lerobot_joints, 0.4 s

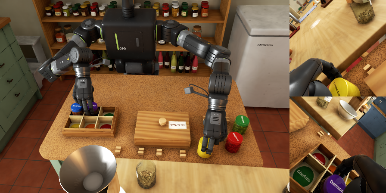R joints 78 29 -50 107 48 -100 47, 549 -102 934, 0 0 -100, 99 17 0, 45, tips 15 14 124, 24 74 125, 7 73 125, -10 42 56, -22 42 51. L joints 94 46 -68 60 74 -67 6, 692 374 922, 0 0 -100, -99 12 0, 45, tips 15 -15 124, 24 -75 125, 6 -76 125, -10 -43 56, -22 -42 51. Torso joints 190. Base. Camera 1209 225 1590, -75 -10 -66, -11 99 -3
{"right_j1.pos": 78.4, "right_j2.pos": 28.9, "right_j3.pos": -50.5, "right_j4.pos": 107.1, "right_j5.pos": 47.6, "right_j6.pos": -99.5, "right_j7.pos": 47.3, "right_grip.pos": 47, "right_thumb_x.pos": 15.1, "right_thumb_y.pos": 13.6, "right_thumb_z.pos": 124.5, "right_index_x.pos": 23.9, "right_index_y.pos": 74.2, "right_index_z.pos": 125.4, "right_middle_x.pos": 6.7, "right_middle_y.pos": 73.2, "right_middle_z.pos": 125.4, "right_ring_x.pos": -10.3, "right_ring_y.pos": 41.8, "right_ring_z.pos": 55.9, "right_little_x.pos": -21.8, "right_little_y.pos": 41.9, "right_little_z.pos": 50.8, "left_j1.pos": 94.1, "left_j2.pos": 45.7, "left_j3.pos": -68.2, "left_j4.pos": 60.3, "left_j5.pos": 73.8, "left_j6.pos": -67.4, "left_j7.pos": 6.1, "left_grip.pos": 47, "left_thumb_x.pos": 14.5, "left_thumb_y.pos": -15.2, "left_thumb_z.pos": 124.3, "left_index_x.pos": 24.0, "left_index_y.pos": -75.2, "left_index_z.pos": 125.5, "left_middle_x.pos": 6.4, "left_middle_y.pos": -75.7, "left_middle_z.pos": 125.2, "left_ring_x.pos": -9.9, "left_ring_y.pos": -43.0, "left_ring_z.pos": 56.2, "left_little_x.pos": -21.7, "left_little_y.pos": -41.6, "left_little_z.pos": 50.5, "t1.pos": 189.7, "forward.pos": 0.0, "left.pos": 0.0, "turn_left.pos": 0.0}

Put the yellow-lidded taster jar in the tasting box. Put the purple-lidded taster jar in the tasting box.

{"right_j1.pos": 77.5, "right_j2.pos": 29.1, "right_j3.pos": -50.7, "right_j4.pos": 107.4, "right_j5.pos": 47.0, "right_j6.pos": -98.9, "right_j7.pos": 47.4, "right_grip.pos": 31, "right_thumb_x.pos": 18.0, "right_thumb_y.pos": 46.7, "right_thumb_z.pos": 116.4, "right_index_x.pos": 21.9, "right_index_y.pos": 57.8, "right_index_z.pos": 122.2, "right_middle_x.pos": 6.2, "right_middle_y.pos": 56.8, "right_middle_z.pos": 120.1, "right_ring_x.pos": -10.5, "right_ring_y.pos": 42.0, "right_ring_z.pos": 55.8, "right_little_x.pos": -21.4, "right_little_y.pos": 41.9, "right_little_z.pos": 50.6, "left_j1.pos": 94.1, "left_j2.pos": 45.6, "left_j3.pos": -68.2, "left_j4.pos": 60.2, "left_j5.pos": 73.8, "left_j6.pos": -67.4, "left_j7.pos": 6.1, "left_grip.pos": 32, "left_thumb_x.pos": 17.3, "left_thumb_y.pos": -48.2, "left_thumb_z.pos": 115.4, "left_index_x.pos": 21.7, "left_index_y.pos": -58.0, "left_index_z.pos": 122.3, "left_middle_x.pos": 6.3, "left_middle_y.pos": -60.6, "left_middle_z.pos": 120.3, "left_ring_x.pos": -10.0, "left_ring_y.pos": -43.2, "left_ring_z.pos": 56.2, "left_little_x.pos": -21.1, "left_little_y.pos": -40.8, "left_little_z.pos": 51.0, "t1.pos": 189.7, "forward.pos": 0.0, "left.pos": 0.0, "turn_left.pos": 0.0}
